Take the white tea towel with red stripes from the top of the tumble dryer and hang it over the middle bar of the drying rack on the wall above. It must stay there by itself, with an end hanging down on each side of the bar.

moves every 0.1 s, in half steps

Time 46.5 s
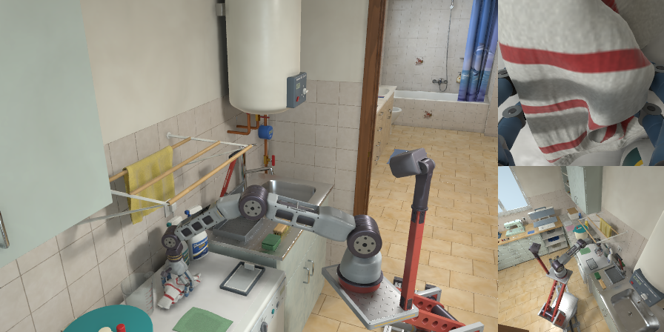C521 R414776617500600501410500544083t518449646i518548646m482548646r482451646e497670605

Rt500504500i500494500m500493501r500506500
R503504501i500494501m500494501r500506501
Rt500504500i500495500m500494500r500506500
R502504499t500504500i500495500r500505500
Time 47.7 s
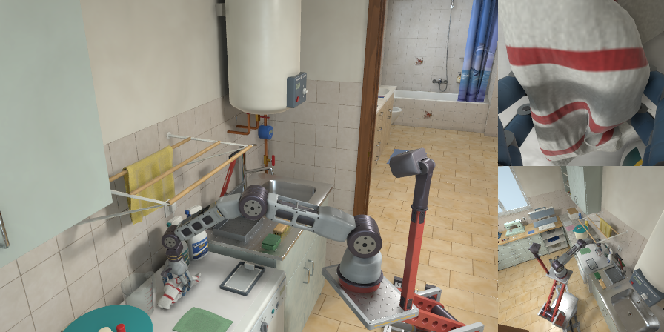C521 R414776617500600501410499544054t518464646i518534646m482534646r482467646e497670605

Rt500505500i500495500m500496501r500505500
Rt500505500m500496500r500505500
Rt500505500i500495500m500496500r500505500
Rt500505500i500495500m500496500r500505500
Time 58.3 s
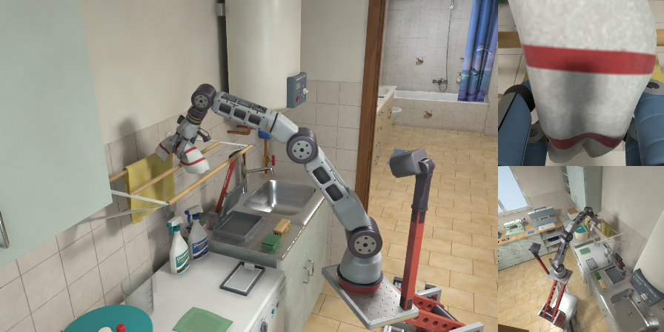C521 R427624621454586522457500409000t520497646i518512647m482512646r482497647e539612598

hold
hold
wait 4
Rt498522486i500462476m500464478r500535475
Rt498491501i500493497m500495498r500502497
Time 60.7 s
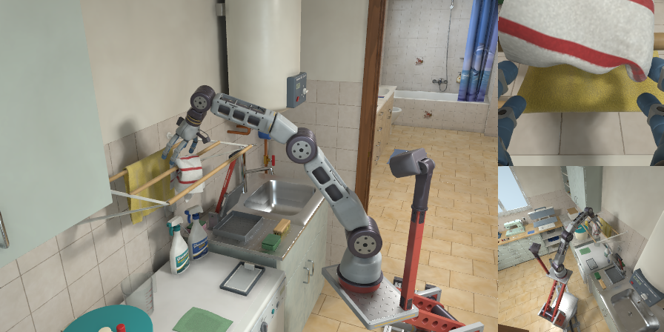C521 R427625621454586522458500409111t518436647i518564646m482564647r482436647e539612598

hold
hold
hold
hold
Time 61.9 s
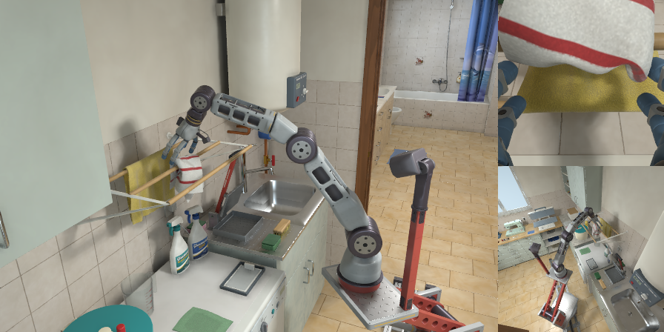C521 R427625621454586522458500409111t518436647i518564646m482564647r482436647e539612598

hold
hold
hold
hold
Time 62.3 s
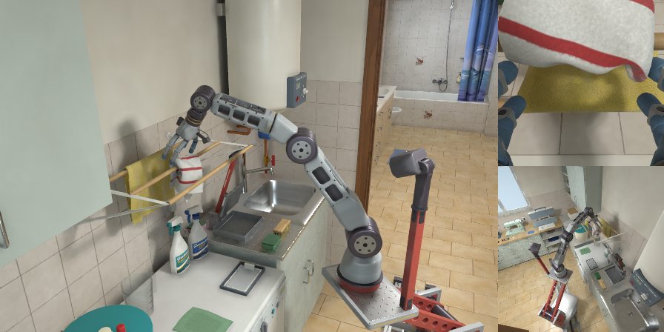C521 R427625621454586522458500409111t518436647i518564646m482564647r482436647e540612598

hold
hold
hold
R505486497501500502500t500497500i500504501m500504500r500497500
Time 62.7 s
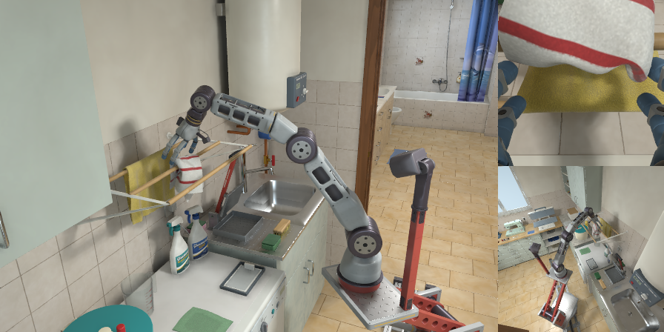C521 R427625621454586522458500409111t518436647i518564646m482564647r482436647e539612598

R511468495503500505500t500493500i500507501m500507500r500493500
R520446490505500509500t500490500i500510500m500510500r500491500
R525434487505500513500r500493500
R543422478505500515500i500503500
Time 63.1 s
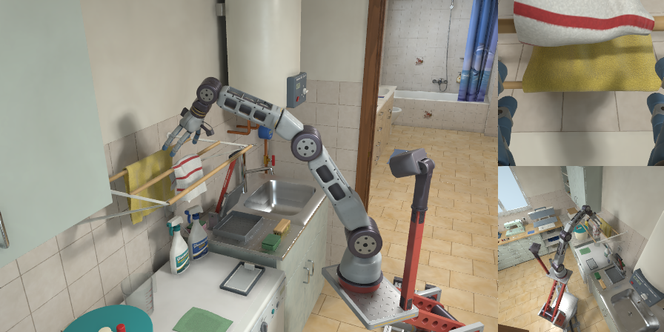C521 R431613619448582524457500409126t518426647i518574646m482574647r482426647e544610597

R562418471506502512500
R578424463504500507500
R583436460
R582450463500500500500
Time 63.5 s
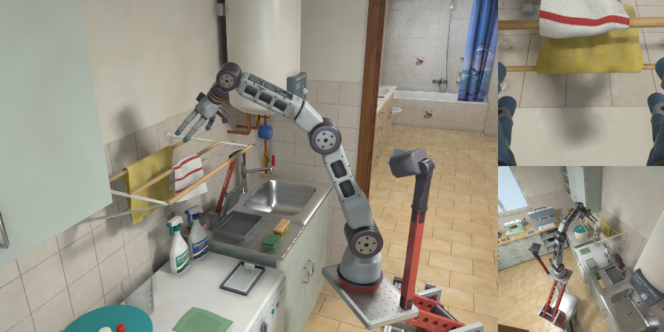C521 R444600613444579526457500410126t518426647i518574647m482574647r482426647e558602593

R570460467
R554472475
R537480481
R520490490
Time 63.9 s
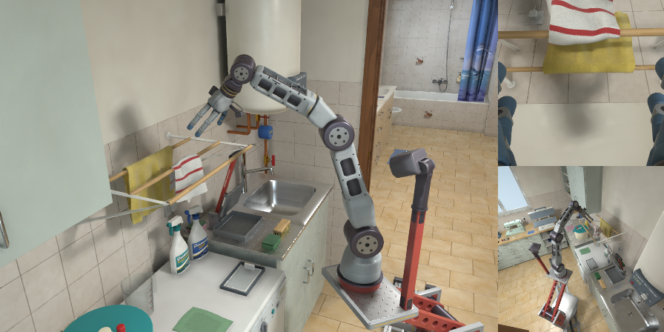C521 R457593607445579526457500410126t518426647i518574647m482574647r482426647e568599591

hold
hold
R500500500
hold
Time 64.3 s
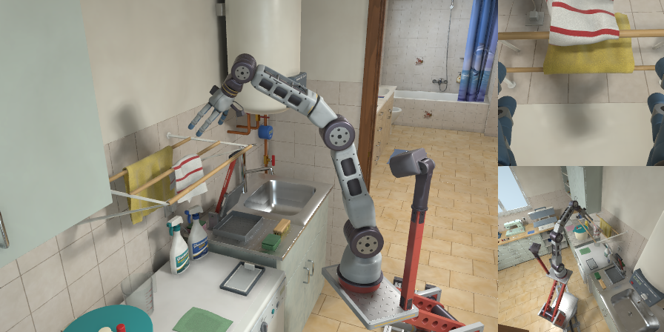C521 R457593607445579526457500410126t518426647i518574647m482574647r482426647e568599591

hold
hold
hold
hold
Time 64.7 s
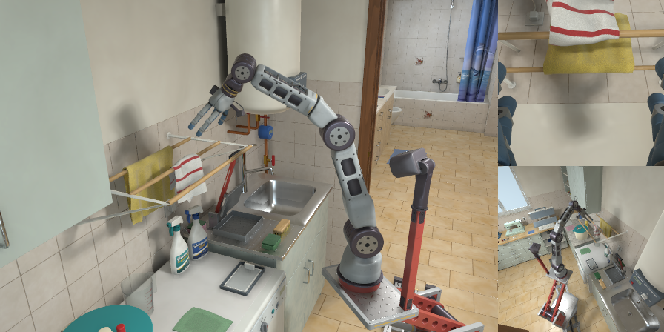C521 R457593607445579526457500410126t518426647i518574647m482574647r482426647e568599591

hold
hold
hold
hold
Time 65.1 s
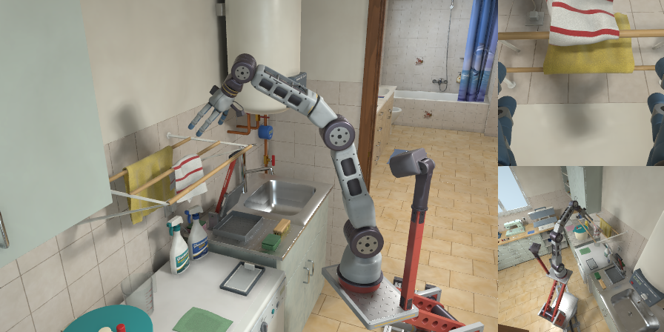C521 R457593607445579526457500410126t518426647i518574647m482574647r482426647e568599591

hold
hold
hold
hold
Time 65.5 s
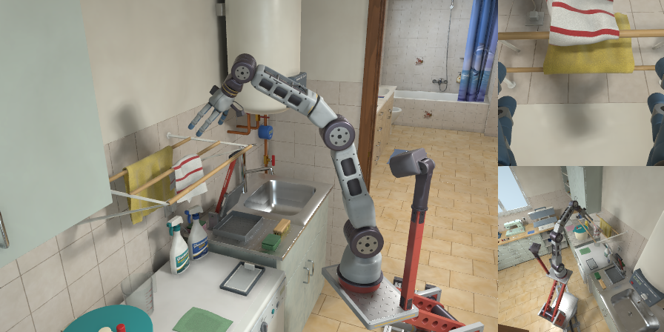C521 R457593607445579526457500410126t518426647i518574647m482574647r482426647e568599591

hold
hold
hold
hold
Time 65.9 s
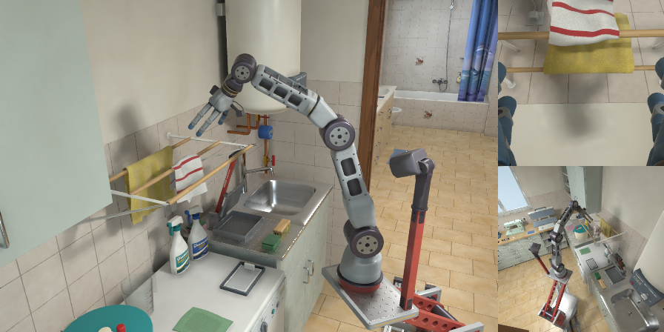C521 R457593607445579526457500410126t518426647i518574647m482574647r482426647e568599591

done
